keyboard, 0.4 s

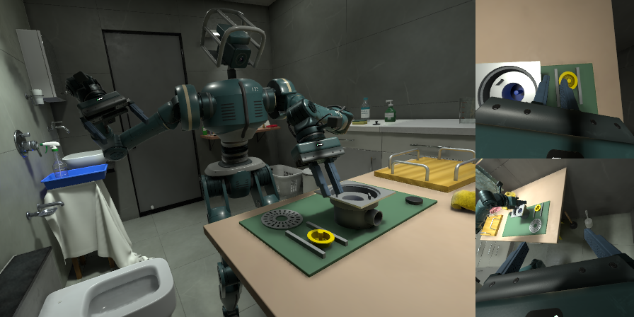R -301 17 611, 67 62 -39, -67 30 -68, 110. L 197 202 504, 16 84 -51, -97 4 -23, 22. Base. Camera 322, -2 20 98, 99 10 0

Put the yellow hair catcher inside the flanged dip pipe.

L> a30 f10 s23 k3 q15 l1
